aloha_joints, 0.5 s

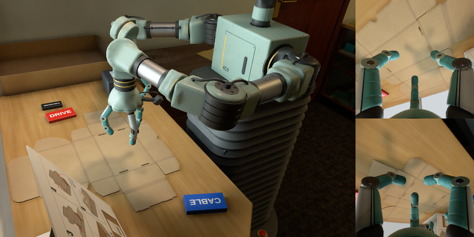R joints 81 40 -70 116 -128 121 119, 435 -141 932, -3 15 -99, -8 98 16, 40, tips 0 -28 133, 24 14 133, -24 14 133. L joints 94 19 -84 87 -128 121 116, 532 65 951, 0 0 -100, 0 100 0, 76, tips 0 46 146, 39 -23 146, -40 -23 146. Torso joints 300. Base. Camera 773 750 1482, -43 -71 -55, -88 48 6
[1.636, 0.337, -1.458, 1.510, -2.241, 2.104, 2.031, 0.53, 0.000, 0.046, 0.146, 0.039, -0.023, 0.146, -0.040, -0.023, 0.146, 1.422, 0.690, -1.217, 2.020, -2.228, 2.114, 2.084, 0.28, 0.000, -0.028, 0.133, 0.024, 0.014, 0.133, -0.024, 0.014, 0.133, 0.300, 0.000, 0.000, 0.000]

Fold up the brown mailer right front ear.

[1.635, 0.337, -1.458, 1.510, -2.241, 2.104, 2.031, 0.53, 0.000, 0.046, 0.146, 0.039, -0.023, 0.146, -0.040, -0.023, 0.146, 1.416, 0.684, -1.221, 2.026, -2.264, 2.118, 2.150, 0.28, 0.000, -0.027, 0.132, 0.025, 0.015, 0.132, -0.025, 0.015, 0.132, 0.300, 0.000, 0.000, 0.001]
